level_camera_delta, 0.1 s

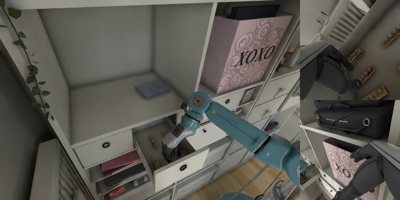R 623 39 601, -52 68 -52, -73 -3 68, 96, tips 15 -12 123, 21 106 124, 4 106 125. L 85 483 304, 9 98 -17, 87 0 49, 15, tips 16 -26 124, 15 -68 126, 6 -43 74. Camera 1580, 0 60 80, 100 0 0

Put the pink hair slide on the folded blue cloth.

R500500500 L502500501500500500500t500499500i500500500m500500500
